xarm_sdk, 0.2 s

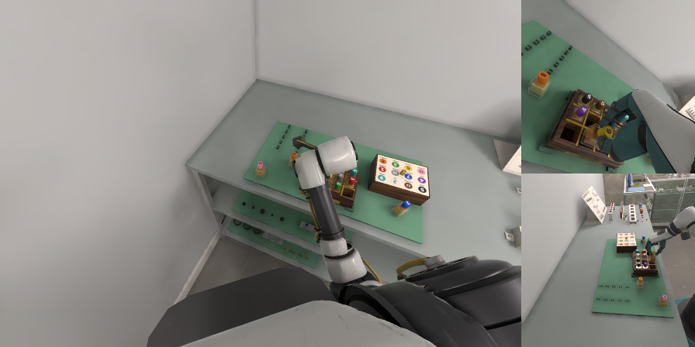R 397 -348 128, 0 -4 -100, 66 -75 3, 11, tips 15 32 124, 23 57 125, 6 59 126, -10 43 56, -22 42 51. Base. Camera 62 -24 674, 58 -16 -80, -28 -96 0
arm.set_servo_cartesian([397.2, -347.7, 127.7, 178.2, 1.3, 41.2])
arm.set_gripper_position(97)
arm.move_thumb(14.9, 32.2, 124.0)
arm.move_index(23.5, 57.5, 125.0)
arm.move_middle(6.0, 58.9, 125.5)
arm.move_ring(-10.1, 43.4, 55.7)
arm.move_little(-21.8, 41.9, 51.2)
base.move(0.0, 0.0, 0.0)

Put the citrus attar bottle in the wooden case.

arm.set_servo_cartesian([398.8, -348.6, 117.6, 178.1, 2.7, 43.2])
arm.set_gripper_position(0)
arm.move_thumb(15.4, 42.4, 121.0)
arm.move_index(22.6, 53.5, 123.8)
arm.move_middle(5.8, 53.5, 123.4)
arm.move_ring(-10.4, 42.8, 55.8)
arm.move_little(-21.1, 41.0, 51.8)
base.move(0.1, 0.0, 0.0)
